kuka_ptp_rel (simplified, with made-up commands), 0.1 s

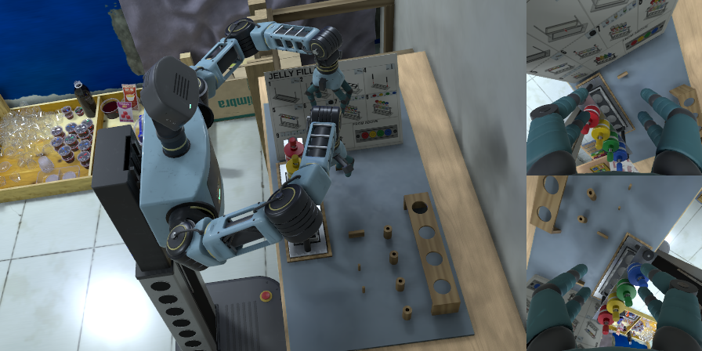R joints 121 15 -108 98 -61 78 45, 413 3 291, -1 0 -100, -87 -49 1, 70, tips 18 -43 131, 19 43 131, -19 43 131, -19 -43 131. L joints 80 60 -64 107 -90 108 16, 452 274 288, 0 0 -100, 86 -51 0, 69, tips 19 43 131, 19 -42 131, -19 -43 131, -19 43 131. Torso joints 741. Base. Camera 334 -988 1601, -6 62 -79, 99 -8 -14

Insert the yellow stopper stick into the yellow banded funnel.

R: GRIP(70.2)
L: PTP_REL {A1 0.13, A2 -0.01, A3 -0.17, A4 -0.04, A5 0.04, A6 -0.06, A7 -0.01}
L: GRIP(69.0)
